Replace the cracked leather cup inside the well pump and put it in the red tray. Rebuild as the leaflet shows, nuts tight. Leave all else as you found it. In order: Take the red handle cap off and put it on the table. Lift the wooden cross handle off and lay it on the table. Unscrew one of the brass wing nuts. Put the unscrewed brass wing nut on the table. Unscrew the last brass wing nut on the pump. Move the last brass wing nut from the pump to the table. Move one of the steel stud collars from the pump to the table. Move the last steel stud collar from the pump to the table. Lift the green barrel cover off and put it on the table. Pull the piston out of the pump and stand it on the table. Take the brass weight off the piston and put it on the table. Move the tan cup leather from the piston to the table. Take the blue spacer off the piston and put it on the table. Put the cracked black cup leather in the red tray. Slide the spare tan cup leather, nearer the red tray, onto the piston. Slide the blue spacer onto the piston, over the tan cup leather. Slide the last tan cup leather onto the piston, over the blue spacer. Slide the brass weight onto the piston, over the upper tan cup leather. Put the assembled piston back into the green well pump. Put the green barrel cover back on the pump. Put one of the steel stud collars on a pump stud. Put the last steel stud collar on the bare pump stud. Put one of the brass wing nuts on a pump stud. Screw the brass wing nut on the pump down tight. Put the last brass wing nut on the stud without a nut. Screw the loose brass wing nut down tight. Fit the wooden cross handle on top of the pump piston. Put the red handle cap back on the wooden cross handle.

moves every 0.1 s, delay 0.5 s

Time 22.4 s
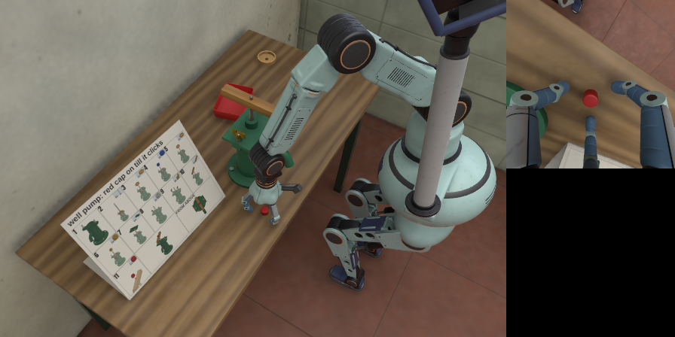C553 R511785430500600500446500416071t500456647i538522647m462522647e554650453

R496449496
R495449496
R495450497
R494449498
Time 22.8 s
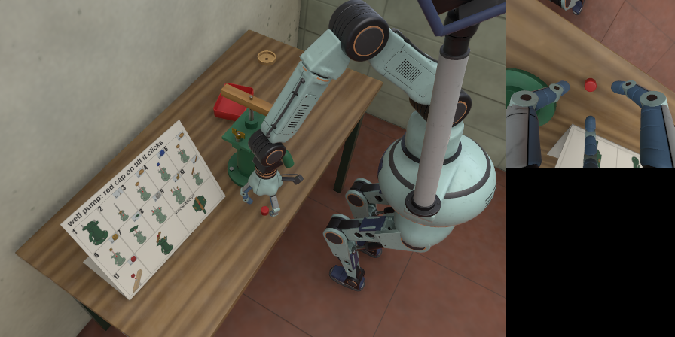C553 R510768429499600500446500416071t500456647i538522647m462522647e563639456

R493450501
R492452504
R491452509
R490454516
